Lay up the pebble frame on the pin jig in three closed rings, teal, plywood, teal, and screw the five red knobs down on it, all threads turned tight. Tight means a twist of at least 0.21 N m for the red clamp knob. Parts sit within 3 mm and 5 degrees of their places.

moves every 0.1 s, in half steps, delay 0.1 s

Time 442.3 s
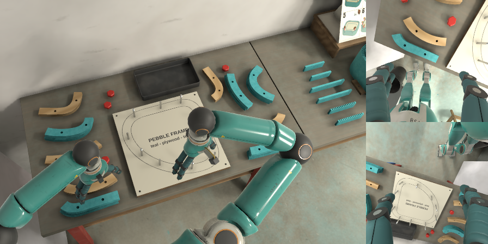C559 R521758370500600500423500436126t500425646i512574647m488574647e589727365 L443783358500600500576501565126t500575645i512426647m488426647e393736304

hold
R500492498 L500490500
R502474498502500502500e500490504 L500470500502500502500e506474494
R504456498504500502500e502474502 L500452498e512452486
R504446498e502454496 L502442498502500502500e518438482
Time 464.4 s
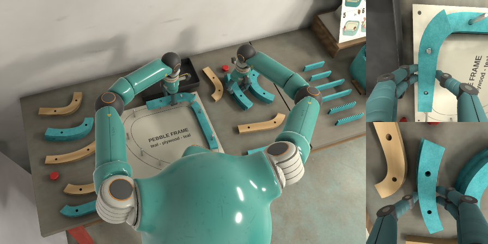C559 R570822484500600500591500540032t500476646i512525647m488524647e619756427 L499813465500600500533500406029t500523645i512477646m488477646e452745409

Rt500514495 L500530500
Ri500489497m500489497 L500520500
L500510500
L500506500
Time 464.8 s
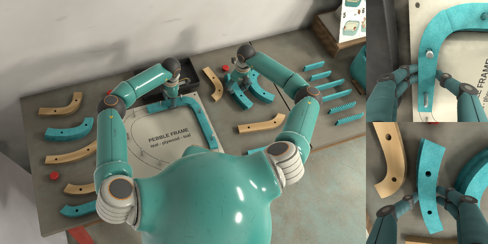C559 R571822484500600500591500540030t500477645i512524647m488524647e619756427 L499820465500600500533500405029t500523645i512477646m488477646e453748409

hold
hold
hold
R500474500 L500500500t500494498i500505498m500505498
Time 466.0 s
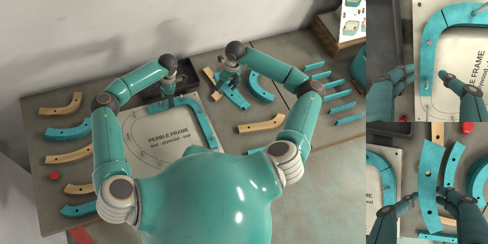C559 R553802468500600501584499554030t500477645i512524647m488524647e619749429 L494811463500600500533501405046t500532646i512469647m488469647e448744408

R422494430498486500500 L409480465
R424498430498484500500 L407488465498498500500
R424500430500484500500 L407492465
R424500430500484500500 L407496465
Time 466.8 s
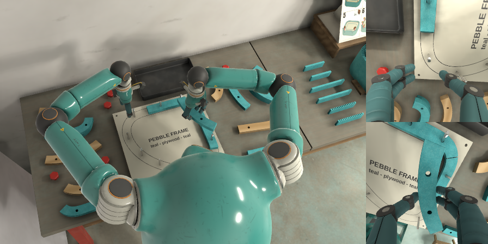C559 R522801438501600500570499572030t500477645i512524647m488524647e597751437 L456806449500600500533500406048t500533646i512468647m488468647e412738390

R424500428498484502500 L407502465
R424498430498484502500e418482506 L407500467
R424500430500484500500e412476502 L407502465
R424500432500484500500e408490491 L405502465
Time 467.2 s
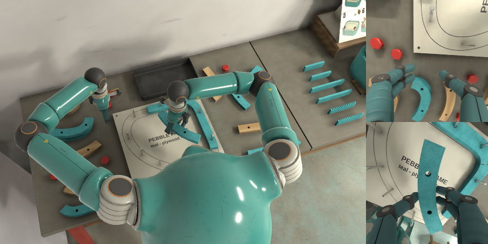C559 R503801420501600500560499580030t500477645i512524647m488524647e579751439 L433807440500600500534500406048t500533646i512468647m488468647e400736376

R424502430498484502500 L405502465500498500500
R426502432500486502500 L409504467
R432504436500488500500 L417508470
R449508453500490500500 L439510476
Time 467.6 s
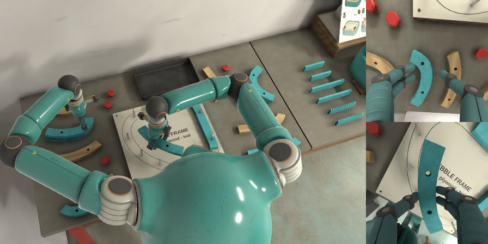C559 R487801404500600500550500587030t500477645i512524647m488524647e558750435 L412808432500600501535500406048t500533646i512468647m488468647e392734363

R469510471 L462512485
R486506488 L484510494
L496502500
hold
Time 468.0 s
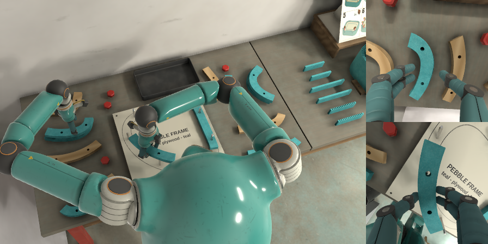C559 R481803399501600500547499588030t500477645i512524647m488524647e549750432 L405810429500600501535500406048t500533646i512468647m488468647e390734358

hold
R502506496500498500500 L502520500
R504514492500496500500 L502538500498498502500
R502514494 L502542500
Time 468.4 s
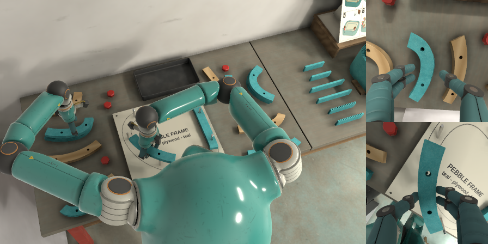C559 R482804398500600500546500589030t500477645i512524647m488524647e549750432 L405812429500600500535500406048t500533646i512468647m488468647e390735358

R500508498 L500534502
L500528500
L500522498
L500514500
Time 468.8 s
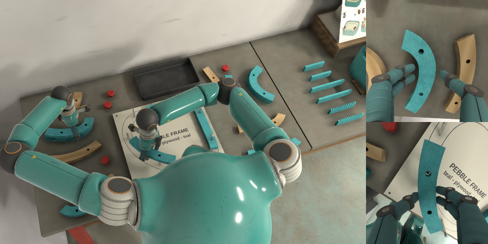C559 R482806398500600500546500589030t500477645i512524647m488524647e549752432 L405820430499600499536500407048t500533646i512468647m488468647e391739360

hold
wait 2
R502502500 Lt500495500i500505500m500505500
R502506500500498500500
R502512500 Lt500495500i500505500m500505500
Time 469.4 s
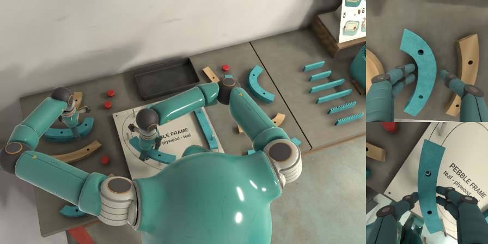C559 R482806398500600500546500589030t500477645i512524647m488524647e549752432 L405821430499600500536500407046t500532646i512469647m488469647e391739361

R500516500 Lt500495500i500505500m500505500
R500520500 Lt500495500i500505500m500505500
R500524500 Lt500495500i500505500m500505500
R500530500 Lt500499500i500505500m500501500
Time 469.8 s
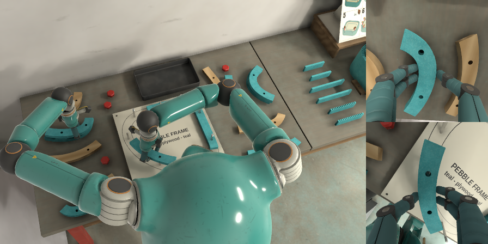C559 R482809398500600500545500589030t500477645i512524647m488524647e549754431 L405821430499600500536500407034t500526646i512475647m488475647e391739361

R500534500 Lt500495498i500503499m500503499
R500538498 Lt500490497i500506498m500507498
R500538500 Lt500485495i500509497m500510497
R500530500 Lt500486496
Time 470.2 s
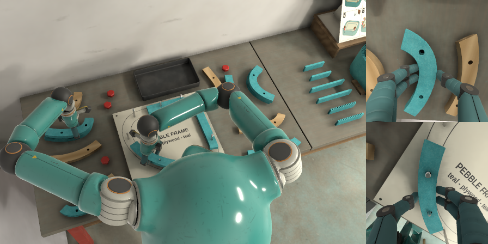C559 R482817398500600500545500589030t500477645i512524647m488524647e550757431 L405821430499600500536500407031t500525645i512477647m488476647e391739361

R500520500 Li500510497m500511497
R500512500
R500506500
hold
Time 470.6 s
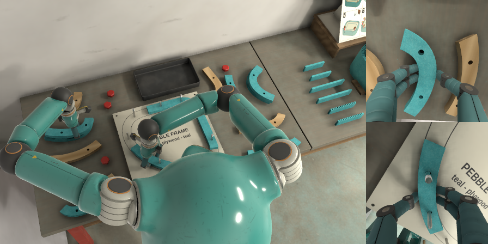C559 R482822398500600500545500589030t500477645i512524647m488523647e550760430 L405821430499600500536500407030t500524645i512477647m488476646e391739360

hold
Rt500506498i500494498m500494498
Rt500499500i500499500m500499500
Rt500499500i500502500m500502500
Rt500498500i500503500m500503500
Rt500497500i500504500m500504500
Rt500491500i500507500m500507500
Rt500490500i500505500
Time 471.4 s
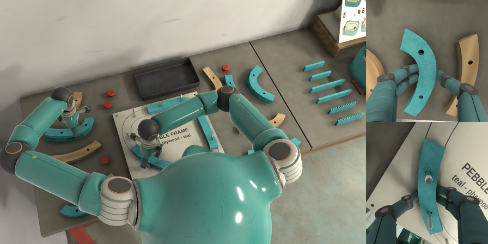C559 R482822398500600500545500589035t500475645i512527647m488526647e550760430 L405821430499600500536500407030t500524645i512477647m488476646e391739361

Rt500491500m500504500
Rt500497500
Rt500501500
L502486500
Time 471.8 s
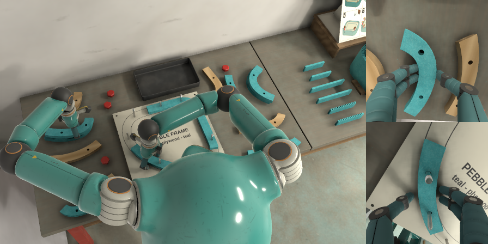C559 R482822398500600500545500589050t500465645i512532647m488532647e550760430 L405821430499600500536500407030t500524645i512477647m488476646e391739360

L502462500
R502486500 L514440496
R500462500 L534428491
R508440506500504500500 L560430486500498498500e498462494
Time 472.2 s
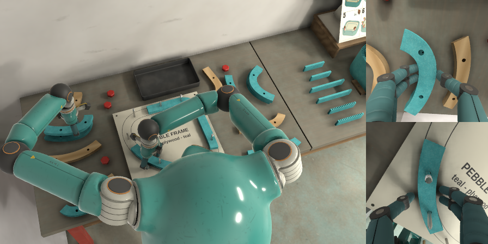C559 R482821398500600500545500589049t500466646i512532647m488532647e550760430 L407813429499600500536500407030t500524645i512477647m488476646e391736359

R523426519500508500500 L579448478
R543432535500512500500 L593468475500498500500
R563456552500514500500 L597476477500498500500
R576480562500516500500 L599486475
